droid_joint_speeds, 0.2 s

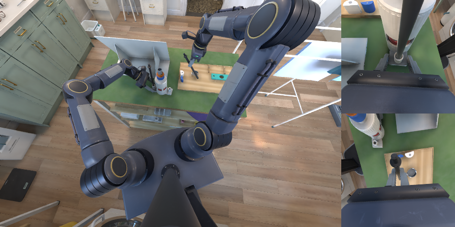R joints 6 24 -10 90 -4 58 -75, 494 -315 181, 10 19 -98, 88 -48 0, 10. L joints 6 81 37 56 -16 69 -102, 524 -71 18, -39 -59 -70, -83 55 0, 51. Torso joints 529. Base. Camera 28 -20 698, 36 -13 -92, -34 -94 0

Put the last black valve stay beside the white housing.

[0.12, -0.36, 0.30, 0.52, 0.61, -0.34, -0.20, 1.00, 0.00, 0.00, 0.00, 0.00, 0.00, 0.00, 0.00, 0.62, 0.000, 0.000, 0.000, 0.00]
